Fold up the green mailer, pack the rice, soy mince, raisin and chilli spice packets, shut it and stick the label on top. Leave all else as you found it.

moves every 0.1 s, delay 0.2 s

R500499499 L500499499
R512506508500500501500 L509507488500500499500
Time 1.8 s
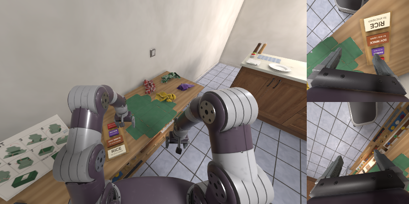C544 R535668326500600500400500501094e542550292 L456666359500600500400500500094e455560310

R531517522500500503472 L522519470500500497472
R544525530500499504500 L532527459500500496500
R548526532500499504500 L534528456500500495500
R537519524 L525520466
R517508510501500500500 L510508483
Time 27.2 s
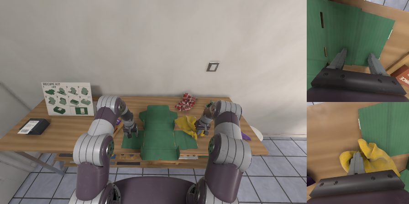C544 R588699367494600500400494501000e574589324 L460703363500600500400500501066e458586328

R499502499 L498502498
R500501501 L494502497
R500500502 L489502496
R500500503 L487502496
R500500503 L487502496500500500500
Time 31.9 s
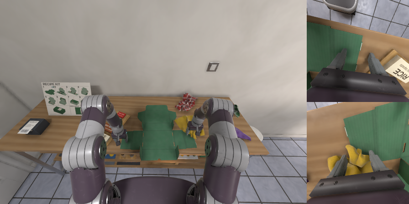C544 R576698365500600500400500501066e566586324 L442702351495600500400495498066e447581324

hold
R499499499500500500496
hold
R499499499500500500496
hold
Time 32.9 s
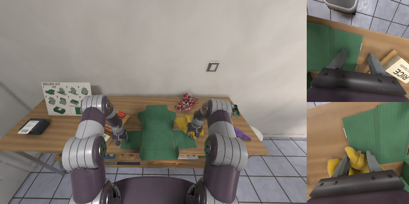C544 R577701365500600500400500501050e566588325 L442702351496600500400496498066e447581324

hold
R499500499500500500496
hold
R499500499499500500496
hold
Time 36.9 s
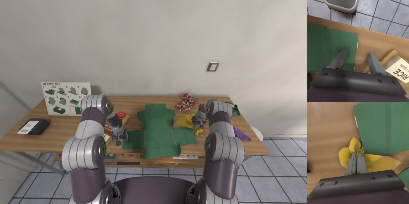C544 R587697377500600500400500501006e571594328 L443701350497600500400497498066e447580323

R499483498 L511493500
R498469497 L504497500500500498500
R491466487500500501500
R483472475500499502506
R475487462500498504500
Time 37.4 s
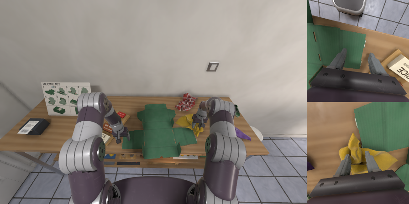C544 R586690377500600500400500501044e570588326 L448696350506600500400506498066e447576321

R472504454499498505516
R479525457499499504500
R488537466499499502500
R495527480
hold
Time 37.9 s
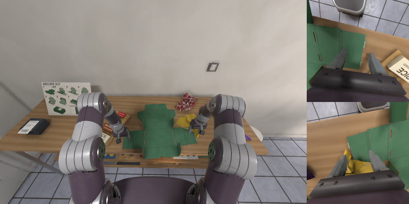C544 R576688359494600501400494499066e567576318 L448696351507600500400507498066e448576321

hold
hold
hold
hold
hold
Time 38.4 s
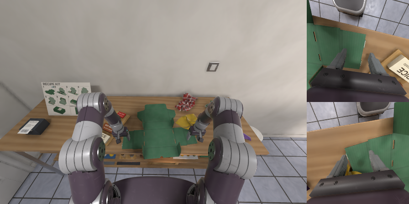C544 R574696353493600500400493498066e567579319 L448696351507600500400507498066e447576321

R513486509500501500500 L527495505500498500500
R524472520500502499503 L554491511500496500472
R526474529500502499500 L566490512500496499500
R521483538500502500500 L567493510500497498464
R514490544 L567496508500498497500
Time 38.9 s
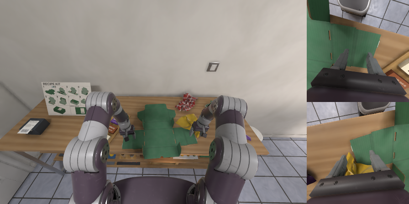C544 R581688360494600500400494500069e570578318 L463694354506600500400506494040e455575321

R508495544 L567499505500500496496
R503498527501500500500 L567500504501500495500
R500499509 L567500503501500495496
R499498500501500500500 L567499502501500495500
L567499502501500494500
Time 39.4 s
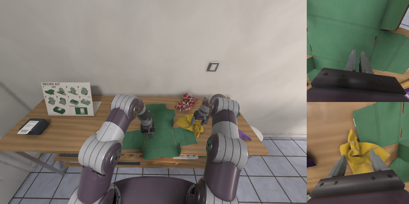C544 R586684378493600500400493501069e572586325 L499693357511599501401511492010e476578320

L567500503500500494500
L566501504500500495496
L561505503501500496500
L553511502501500496495
L539517501
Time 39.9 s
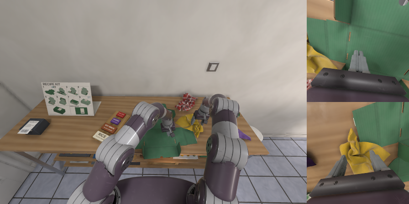C544 R586684378493600500400493501069e571586325 L535693360518598501402518492002e494587318

L526520501
L512518501
L503513500
L500507499
hold
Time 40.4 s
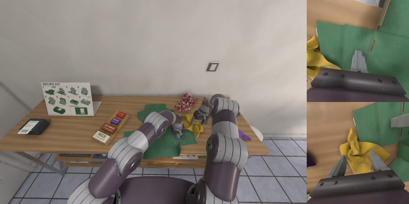C544 R586684378493600500400493501069e571586325 L550702361520598502402520492000e504602318

hold
hold
hold
R502514498500500498500
R505528497500500497495
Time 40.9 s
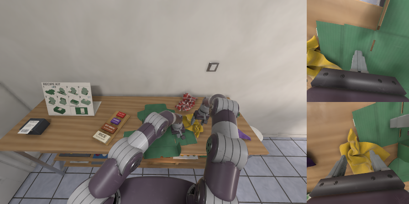C544 R586684379493600500400493501069e572587326 L551702361520598502402521492000e504603319

R504528498
R501521500500500499495
R499519499
R499517499501500499495
R500510500
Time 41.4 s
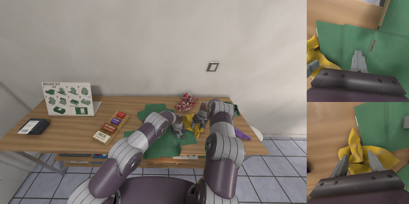C544 R588697378496600499400496501059e572594328 L551702361520598502402521492000e504603319

hold
hold
R499499499500500500495
R499499499
R499499499500500500495
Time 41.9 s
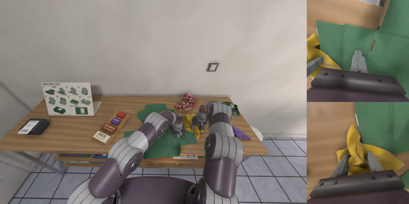C544 R588701378497600500400497501054e573598329 L551702361520598502402521492000e504603319

hold
R500499500500500500495
hold
R499499499500500500495
R499499499
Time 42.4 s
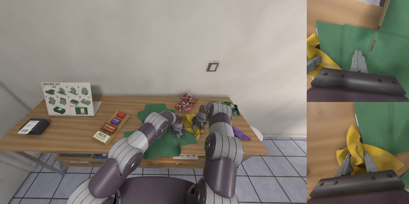C544 R588701378496600500400496501039e573598329 L551702361520598502402521492000e504603319

R500499500500500500495
hold
R499499500500500500495
R499499499
R499499499500500500495
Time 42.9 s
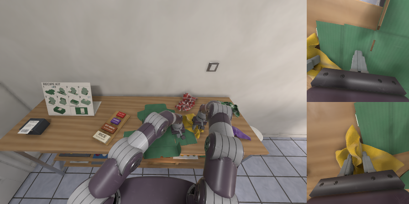C544 R588701378496600500400496501024e573598329 L551702361520598502402521492000e504603319

hold
R500500500500500500495
hold
R500499499500500500495
hold
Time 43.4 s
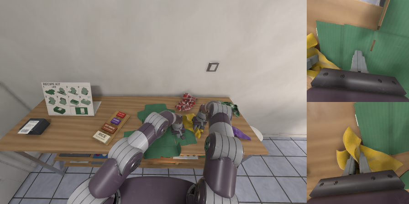C544 R588701378496600500400496501015e573598329 L551702361520598502402521492000e504603319

R499499500500500500497
hold
R499500500500500500497
R500500499
R500499500
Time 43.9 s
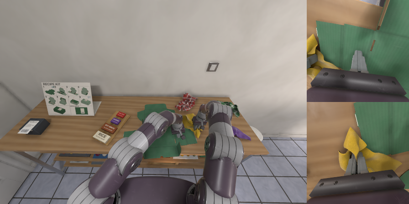C544 R588700378496600500400496501007e573598329 L551702361520598502402521492000e504603319

R502496503
R505493507
R507493510
R508496511
R508497512
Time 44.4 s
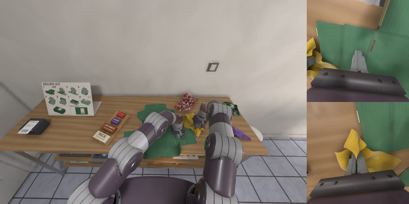C544 R589699381496600500400496501007e573598330 L551702361520598502402521492000e504603319

R508497512
R508497513 L499504498
R507498512 L498503498
R504499507 L495503494499501500500
R501499501501500499500 L490503490500503500500
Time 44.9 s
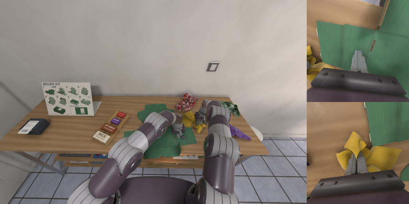C544 R594697387496600499400496501007e575604331 L551702361520598502402521492000e504603318

R499498499 L486503487500503500500
L485504486499503500500
L486504486499503501500
L486504487499503501500
L486503487499503501500
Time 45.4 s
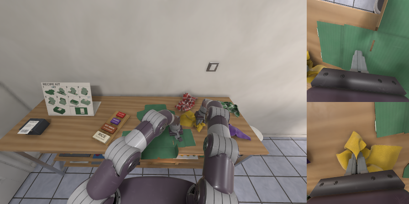C544 R594697388496600500400496501007e575606332 L547702358522598502402522496000e502598318

L487503487499503501500
L491503490
L494501494
L494489497
L493476499499500500500
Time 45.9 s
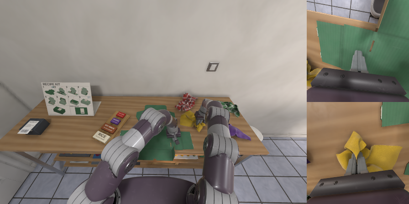C544 R594697388497600500400497501007e575606332 L542702353521598501402521501000e501594316

L495479499
hold
hold
L499499500
hold
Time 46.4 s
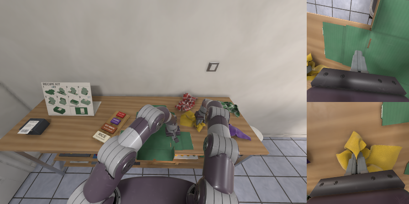C544 R594697388497600500400497501007e575606332 L540696352521598500402521501000e499588315

hold
R498498498
L498499499
R498499499
hold
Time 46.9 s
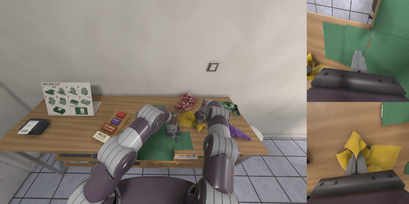C544 R594697388497600500400497501007e575606331 L540695352521598500402521501000e499588315

hold
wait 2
R495499494500506500500 L472492499500501502500
R491500488500512500500 L445486500500502504511
R488500486500514500500 L434488500500501503500
R488500487500513500500 L433494499500500503521
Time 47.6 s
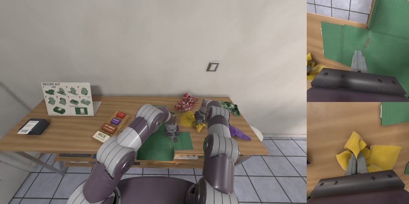C544 R593698387496600500400496504007e574605331 L535694352519598499402519501000e496586315

R490503489499510500500 L433498499500500504500
R493505491499508500500 L433500500500501504509
L433500500
R498500498500501500527 L433499499500500503510
L433499499500499504500
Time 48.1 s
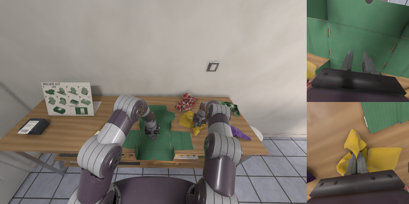C544 R589699382497600500403497524007e573600330 L504691353515599500401515502030e478576318

R499496499 L433500499500500504510
R499483499500499500500 L433500500500500503500
R498468497501497500500 L433501500500500503509
R494462492501495500500 L436508499500500504500
R488466484500494500504 L443515499500500503507
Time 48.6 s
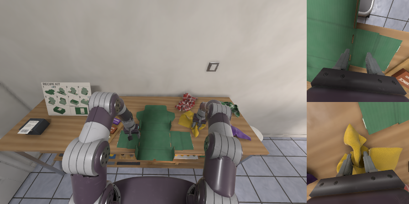C544 R588697381496600500404497526034e573597329 L465691353511599500401511503050e457574319

R478481471499492501500 L465512499500500502500
R469495460500490502517
R466503454500490503500
R467507454500491503515
R476521458499493502500
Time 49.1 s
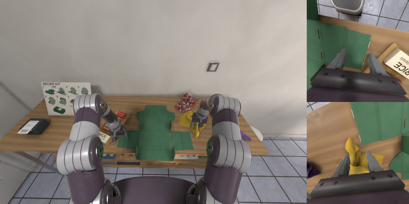C544 R580685370496600501401495513051e568579321 L443696353508600500400508503066e444578321

R485532466499495501500
R493524480
hold
hold
hold
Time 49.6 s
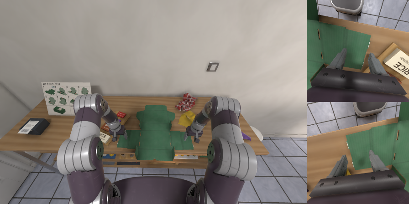C544 R569695352493600500400493502066e564578318 L443696354507600500400507503066e444578321

R500499498
hold
hold
hold
hold
hold
